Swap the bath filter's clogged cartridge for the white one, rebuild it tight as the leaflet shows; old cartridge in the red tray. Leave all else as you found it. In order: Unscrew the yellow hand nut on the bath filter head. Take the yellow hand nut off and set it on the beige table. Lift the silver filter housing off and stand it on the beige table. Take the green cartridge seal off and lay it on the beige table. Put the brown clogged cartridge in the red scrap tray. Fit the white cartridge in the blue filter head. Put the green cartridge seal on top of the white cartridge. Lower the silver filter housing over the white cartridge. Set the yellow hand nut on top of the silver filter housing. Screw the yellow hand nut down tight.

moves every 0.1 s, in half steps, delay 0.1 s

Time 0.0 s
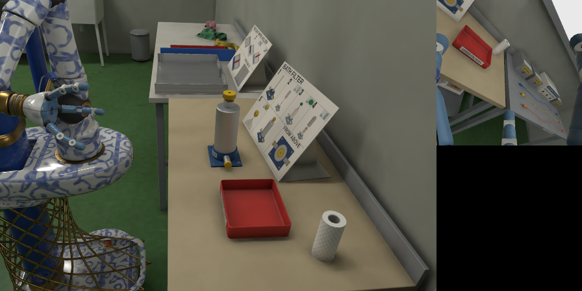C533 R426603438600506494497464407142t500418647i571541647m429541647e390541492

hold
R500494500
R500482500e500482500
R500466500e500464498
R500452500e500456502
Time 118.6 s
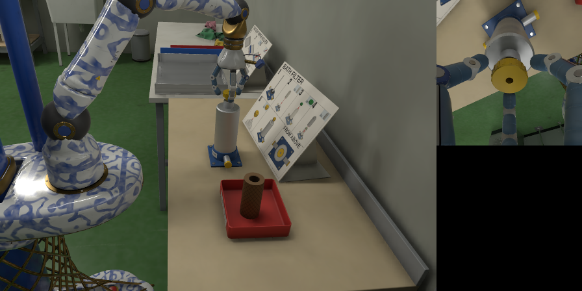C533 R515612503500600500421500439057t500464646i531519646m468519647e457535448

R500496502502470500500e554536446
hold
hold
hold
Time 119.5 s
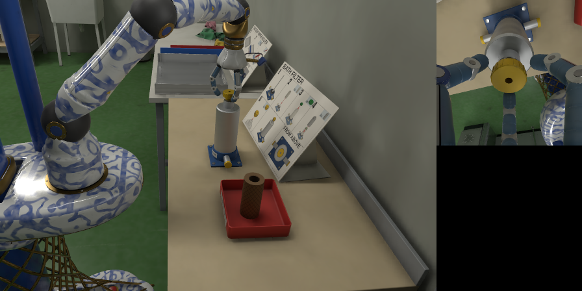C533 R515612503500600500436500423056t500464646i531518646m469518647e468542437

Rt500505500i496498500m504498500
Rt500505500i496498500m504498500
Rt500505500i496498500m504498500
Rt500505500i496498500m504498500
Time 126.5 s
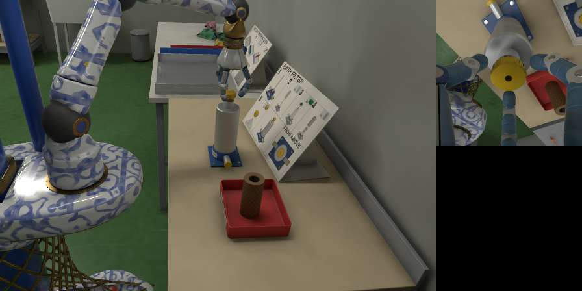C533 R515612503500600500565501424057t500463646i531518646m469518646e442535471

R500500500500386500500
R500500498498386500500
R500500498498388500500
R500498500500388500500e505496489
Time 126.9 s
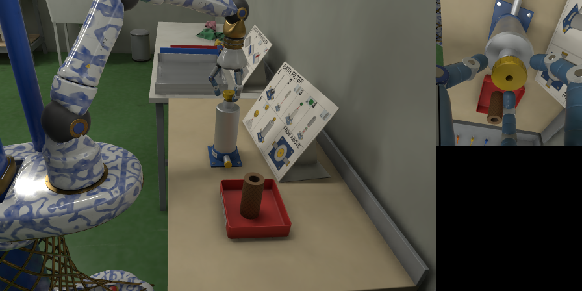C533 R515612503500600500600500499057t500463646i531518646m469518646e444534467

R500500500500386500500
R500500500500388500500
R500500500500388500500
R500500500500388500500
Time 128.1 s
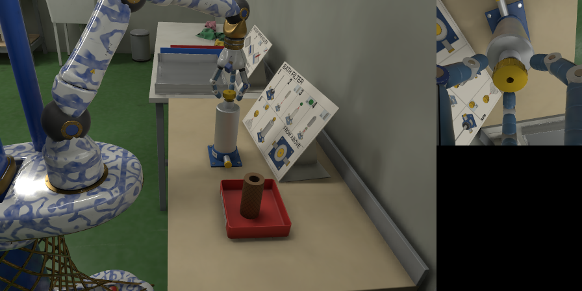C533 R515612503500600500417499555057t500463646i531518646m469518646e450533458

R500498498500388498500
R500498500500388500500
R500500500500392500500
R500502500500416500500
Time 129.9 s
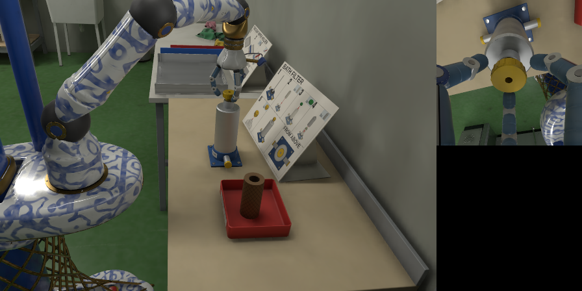C533 R515612503500600500436500423057t500463646i531518646m469518646e468541437

R500500500
Rt500504500i497498500m504498500
hold
Rt500504500
Rt500504500i497498500m504498500
Rt500504500i497498500
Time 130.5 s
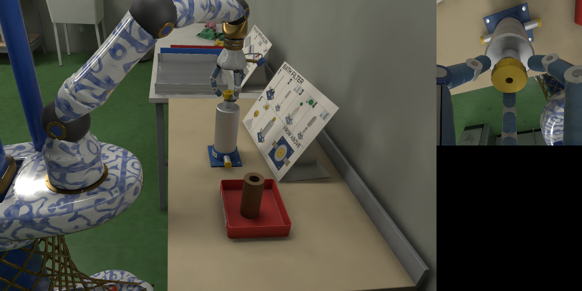C533 R515612503500600500436500423049t500467646i529516646m472516646e468541437

Rt500504500i497498500m503498500
Rt500504500i497498500m503498500
Rt500504501i497499501m503498501
Rt500504501i497499501m503498501
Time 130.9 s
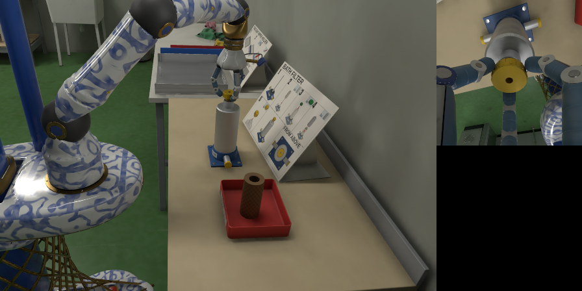C533 R515612503500600500436500423041t500472646i525514646m476514646e468541437

Rt500499500i496498500m499500500
Rt500501499i499500500m502499499
Rt500515494i484491493m518490492
Rt500525489i474485485m528484484
Rt500525489i473484484m529483483
R500500500500528500500m528483483
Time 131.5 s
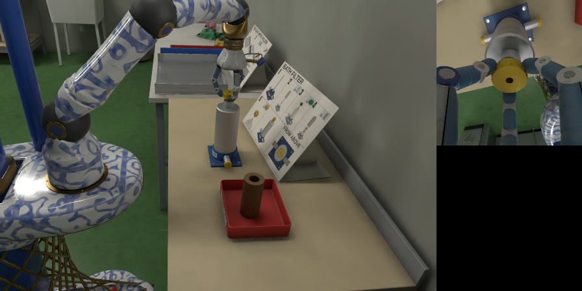C533 R515612503500600500436500423035t500475646i522513646m478513646e468541437

R500500498500574500500t500523489
R500500498500604500500
R500498498500614502500t500526487i470483481m530481480
R500498498500614502500t500529484i466481477m533479476
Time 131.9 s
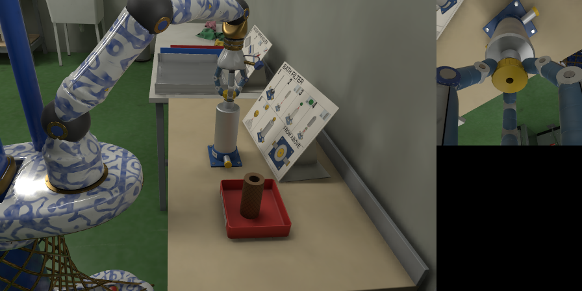C533 R515612503500600500408500460034t500476646i523512646m479513646e465539439

R498500500500614500500t500531482i464480474m536477473
R498498500500612500500
R498498500500612502500
R498498500500614502500
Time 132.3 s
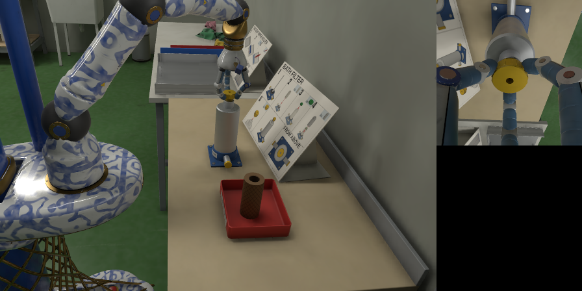C533 R515612503500600500410500543034t500476646i522513646m479513646e461537444

R498498500500614500500
R498498500500614500500
R500498500500612500500
R500498500500614500500
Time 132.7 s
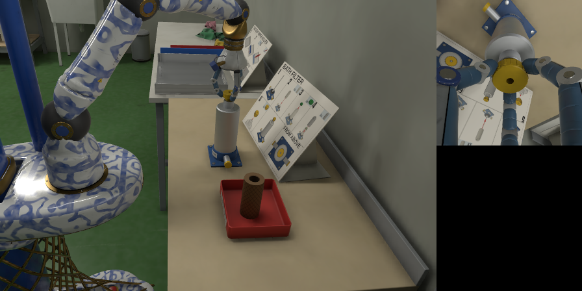C533 R515612503500600500473500596033t500476646i522513646m479513646e458535447

R500498502502614500500
R500498502502612500500
R500498500500612502500
R500498502500614502500
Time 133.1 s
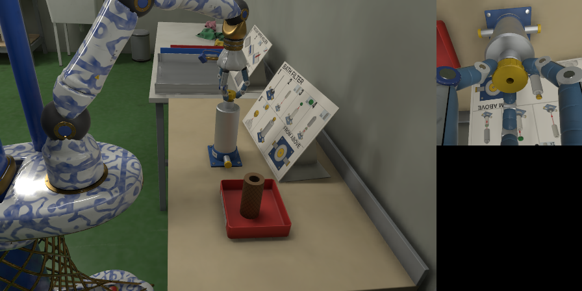C533 R515612503500600500555499583033t500476646i522513646m479513646e455534451

R500498502500614500500e493498507
R500498500502614498500
R502498500502612500500
R502498500500612500500
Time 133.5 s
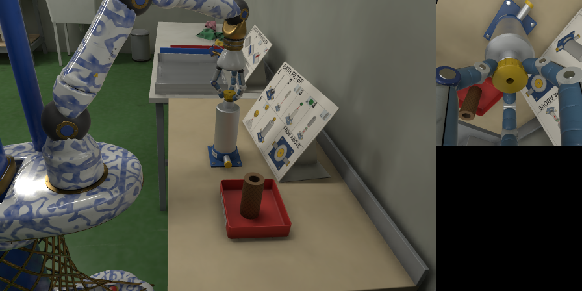C533 R515612503500600500599500513033t500476646i522513646m479513646e453534453

R502498500500614500500
R502498500502614500500
R502498500502612500500
R502498500500612500500
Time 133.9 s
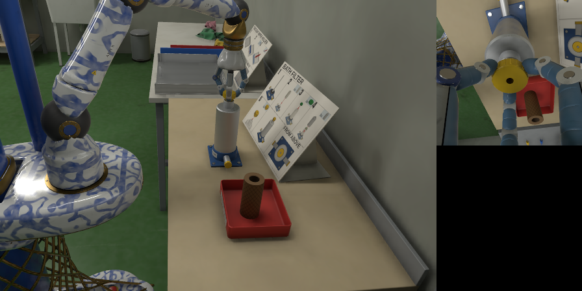C533 R515612503500600501575501434033t500476646i522513646m479513646e451533456

R502498498500614500500
R500498498500614500500
R500498498500614500500
R500498498500614500500
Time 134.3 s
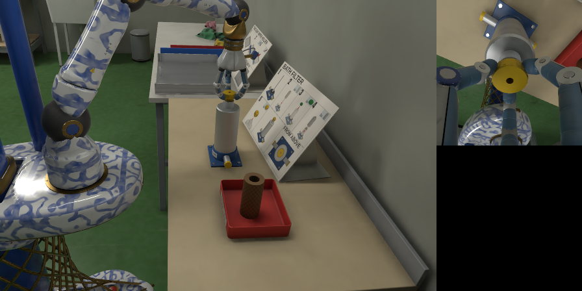C533 R515612503499600501500501400033t500476646i522513646m479513646e449533459

R500498498500612500500
R500498498500594500500
R500498498498566500500e488504519
R500500498498546500500t500530483i464479473m535476472e473510547
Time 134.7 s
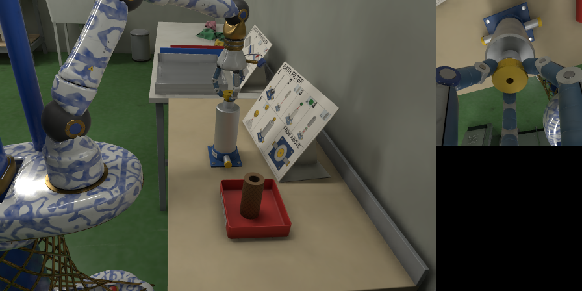C533 R515613503500600501428500430033t500476646i522513646m479513646e447534462

R498500498498540500500e458518573
R498498498500540498500e455530587
R498496498500536498500e459536583
R498496498498522498500
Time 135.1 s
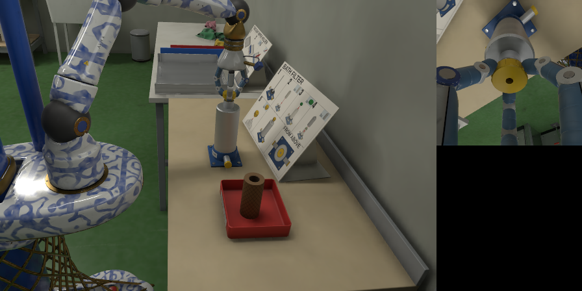C533 R515613503499600501409500458033t500476646i521513646m478512646e440537476

Rt500528486i467482478m533479477
R500496498t500527486i469482479m531480478
Rt500528485i468481477m533479476
Rt500522490i475485485m526483484
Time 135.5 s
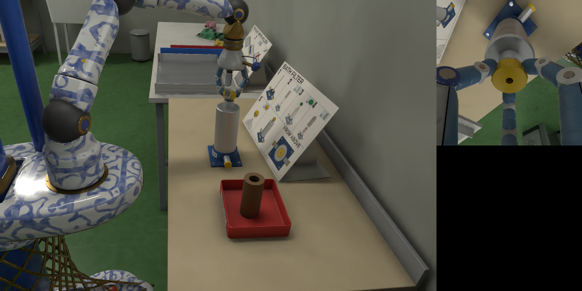C533 R515613503500600500405500467034t500476646i522513646m478512646e437540482

R498496498500500500500t500507498i492495497m508495497e496502504
Rt500499500i501500500m499500500
Rt500499500i501501500m499501500
R500498500500488500500t500499500i501501500m499501500
R500498500500448500500t500499499i501501499m499501499
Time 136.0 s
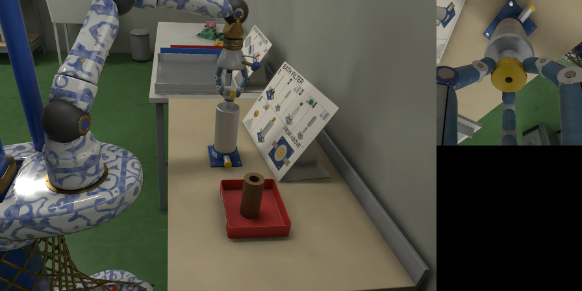C533 R515612503500600500405500467038t500473647i523513646m476513647e437541482

R500500500500408500500t500495499i505503500m495503500
R500500500498390500500t500490499i509505500m492505500
R500500500498386500500t500492500m494504500
R500500500500386500500t500496500i504502500
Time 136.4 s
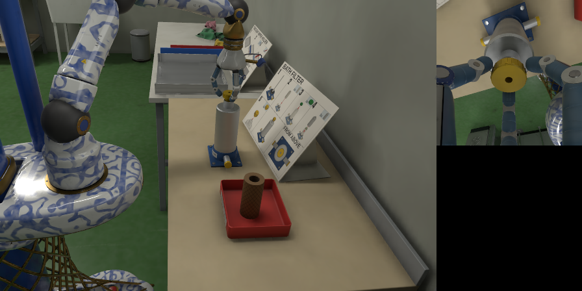C533 R515612503500600500439500421049t500467646i528517646m472516647e439538478

R500498498500388500500
R500498498500388500500
R500500500500386500500e508494483
R500500500500388500500
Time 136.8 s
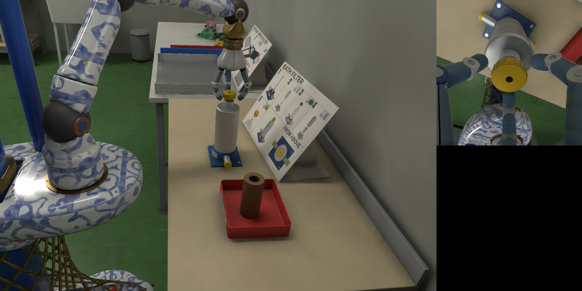C533 R515612503500600500520500402057t500463646i532519646m468518646e441536473

R500500500500388500500
R500500498498388500500
R500500500498386500500
R500500500500386500500
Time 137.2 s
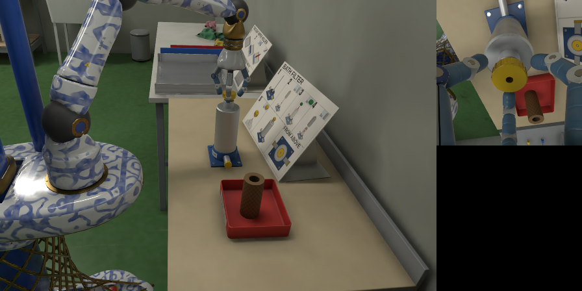C533 R515612503500600500587500450057t500463646i532519646m468518646e443535469

R502498500500388500500
R500498498500388500500
R500500500498388500500
R500500500498386500500e507500493
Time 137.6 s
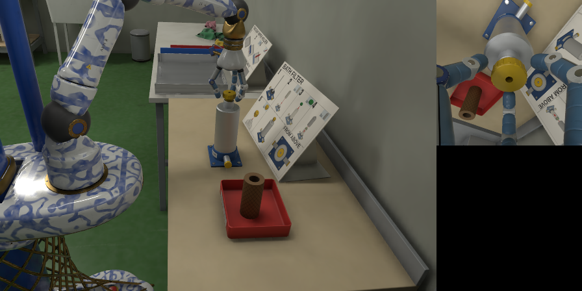C533 R515612503500600501595499533057t500463646i532519646m468518646e445534465

R500500500500386500500
R500500500500388500500
R500500498498388500500
R500500500498386500500
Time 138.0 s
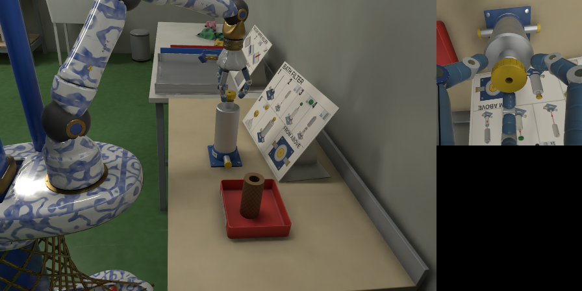C533 R515612503500600501538499593057t500463646i532519646m468518646e447534462

R500500500500386500500
R500498500500388500500
R500498500500388500500
R500500500498388500500
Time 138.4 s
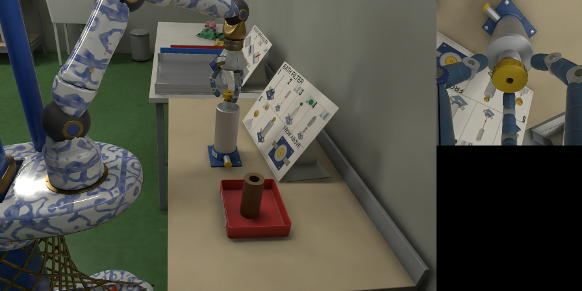C533 R515612503500600501455499589057t500463646i532519646m468518646e449533459

R500500500500386500500
R500500500500386500500e505500491
R500500498500388498500
R498500500500386498500
